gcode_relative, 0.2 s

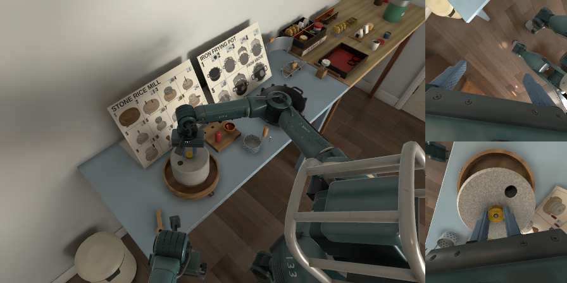R 544 -238 160, 0 0 -100, 91 41 0, 28. L 360 146 233, 0 1 -100, -95 -30 0, 110. Base. Camera 214 267 1032, 25 -55 -80, -90 -44 1

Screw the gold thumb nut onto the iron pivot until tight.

T1 G91 G1 X0.5 Y-0.4 Z-0.1 A0.1 B-0.5 C15.5 S22.9
